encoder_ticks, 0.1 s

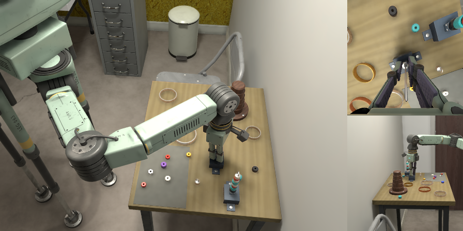R joints 34 100 -84 96 -83 93 58, 749 139 51, 8 0 -100, 9 -100 0, 15. Torso joints 573. Base. Camera 911 -391 875, -34 54 -77, 84 54 1
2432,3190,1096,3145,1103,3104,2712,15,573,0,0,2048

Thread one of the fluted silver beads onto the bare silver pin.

2432,3190,1096,3145,1103,3104,2712,36,572,0,0,2048
